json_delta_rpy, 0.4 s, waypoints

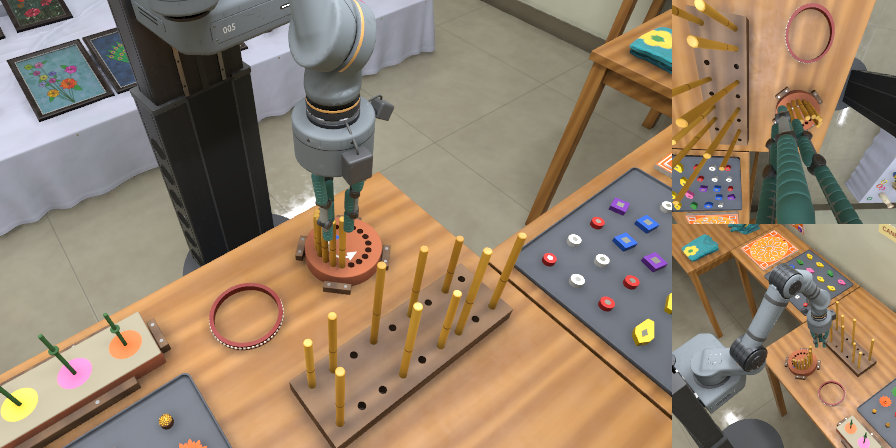R 516 -106 198, 1 0 -100, -71 -71 -1, 24. Base. Camera 879 -428 752, -49 44 -75, 67 74 -1

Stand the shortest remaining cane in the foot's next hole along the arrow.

{"arm": {"position": {"x": 96.6, "y": -130.3, "z": 20.1}, "rotation": {"roll": -0.1, "pitch": 0.0, "yaw": -0.1}, "grip": 0.18}}
